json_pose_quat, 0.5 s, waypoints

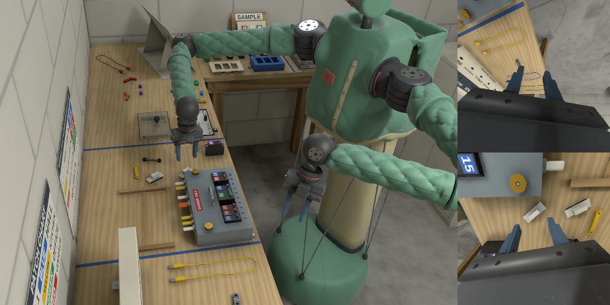R 694 -196 94, 2 0 -100, 98 -19 2, 54. L 668 352 232, 30 5 -95, -57 81 -14, 39. Base. Camera 1388 973 1137, -49 -63 -60, -82 58 5
{"right": {"position": [0.694, -0.196, 0.094], "rotation": [0.008, 0.772, 0.635, 0.008], "gripper": 0.054}, "left": {"position": [0.668, 0.352, 0.232], "rotation": [0.153, -0.307, 0.939, -0.022], "gripper": 0.039}, "base": [0.000, 0.000, 0.000]}

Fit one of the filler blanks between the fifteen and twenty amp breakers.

{"right": {"position": [0.695, -0.199, 0.074], "rotation": [0.002, 0.600, 0.800, 0.001]}, "left": {"rotation": [0.153, -0.306, 0.940, -0.021]}}
